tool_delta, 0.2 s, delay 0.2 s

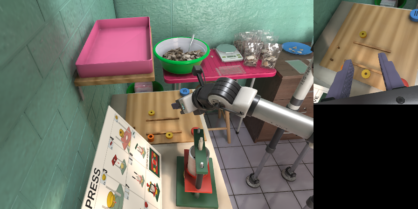R 60 478 553, -42 66 63, 84 1 55, 40. Base. Camera 678, -3 65 76, 100 5 0

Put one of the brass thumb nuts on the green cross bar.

R507503599523501480500 B500500500
